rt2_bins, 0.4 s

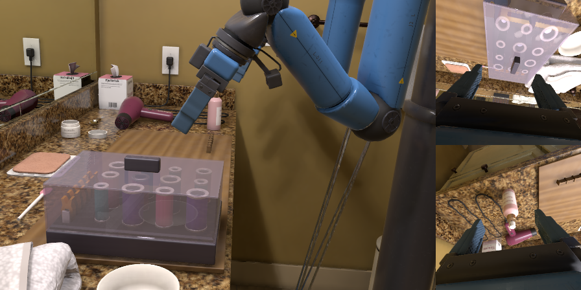R 355 -440 196, 39 -4 -92, 10 99 0, 94. L 438 333 229, 51 -1 -86, 1 100 0, 94. Base. Camera 356 1045 399, 4 -96 -29, -100 -6 6

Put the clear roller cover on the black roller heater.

1 128 128 128 128 128 128 0 128 128 128 128 128 128 0 128 128 128
